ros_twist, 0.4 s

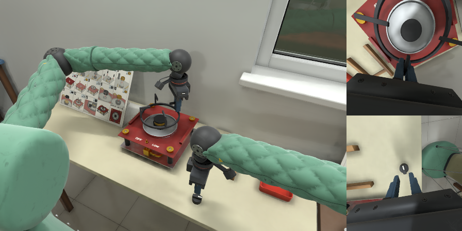R 506 -81 90, 0 0 -100, -94 -33 0, 26. L 705 178 172, -1 0 -100, 53 85 0, 6. Base. Camera 121 -279 731, 60 49 -63, 64 -76 2

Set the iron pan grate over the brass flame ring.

right_twist: {linear: {x: 0.000, y: 0.000, z: 0.000}, angular: {x: 0.00, y: 0.00, z: 0.00}}
right_gripper: {position: 0.026}
left_twist: {linear: {x: 0.002, y: 0.006, z: -0.034}, angular: {x: 0.00, y: 0.00, z: 0.00}}
left_gripper: {position: 0.000}
cmd_vel: {linear: {x: 0.000, y: 0.000}, angular: {z: 0.000}}
